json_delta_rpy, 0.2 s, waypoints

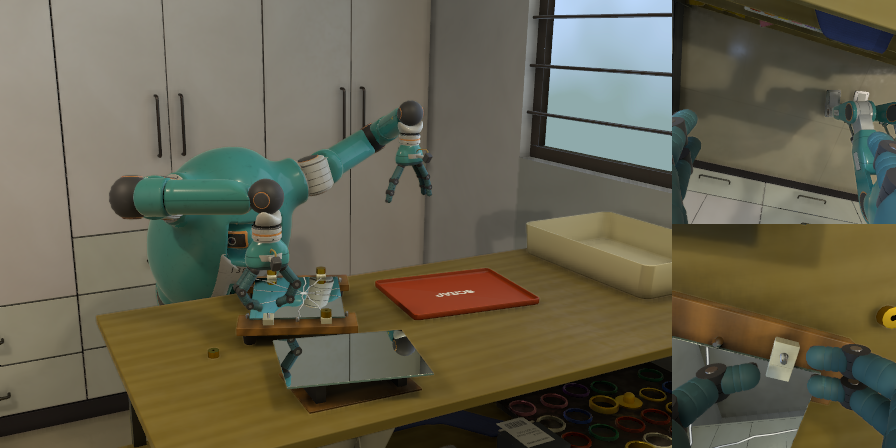R 592 -241 81, 0 -1 -100, -27 -96 0, 31, tips 0 -25 129, 12 23 130, -12 24 130. L 270 450 171, -1 0 -100, 0 -100 0, 126, tips 0 75 145, 12 -74 147, -12 -74 147. Base. Camera 1816 -1011 640, -76 59 -26, 61 79 0

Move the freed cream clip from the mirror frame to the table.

{"right": {"position": {"x": 0.5, "y": 0.2, "z": -4.0}, "rotation": {"roll": 0.0, "pitch": 0.0, "yaw": 0.1}, "thumb": {"thumb_x": 0.0, "thumb_y": 0.1, "thumb_z": 0.0}, "index": {"index_x": 0.0, "index_y": 0.1, "index_z": -0.1}, "middle": {"middle_x": 0.0, "middle_y": 0.7, "middle_z": 0.1}}, "left": {"position": {"x": -0.1, "y": -0.2, "z": 0.2}}}
